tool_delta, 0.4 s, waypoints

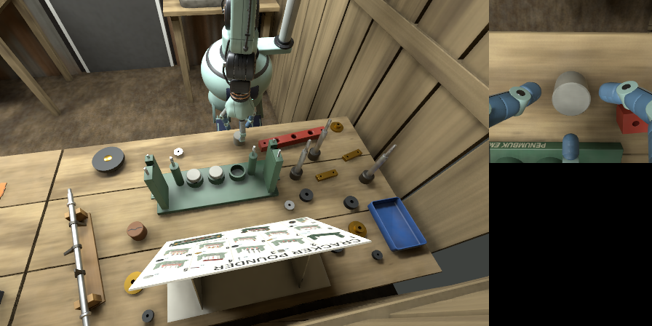R 5 619 569, 0 100 0, 95 0 -32, 63, tips 0 -40 147, 34 20 146, -34 20 147. Base. Camera 685, 3 82 57, 100 -4 0

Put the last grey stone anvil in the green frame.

R500502515500500500491t500505500i496498500m504497500 B500500500
